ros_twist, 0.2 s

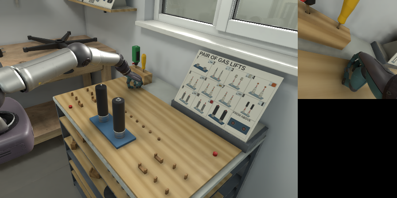R 786 231 8, -1 1 -100, 91 -42 -1, 7, tips 18 31 106, 18 62 108, 6 44 65, -10 41 58, -21 40 53. Base. Camera 101 -680 629, 57 64 -52, 77 -64 5

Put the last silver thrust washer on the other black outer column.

twist: {linear: {x: -0.027, y: -0.013, z: 0.059}, angular: {x: 0.00, y: 0.00, z: 0.00}}
gripper: {position: 0.000}
thumb: {thumb_x: 0.000, thumb_y: 0.000, thumb_z: 0.000}
index: {index_x: 0.000, index_y: 0.000, index_z: 0.000}
middle: {middle_x: 0.000, middle_y: 0.000, middle_z: 0.000}
ring: {ring_x: 0.000, ring_y: 0.000, ring_z: 0.000}
little: {little_x: -0.002, little_y: 0.005, little_z: -0.008}
cmd_vel: {linear: {x: 0.000, y: 0.000}, angular: {z: 0.00}}
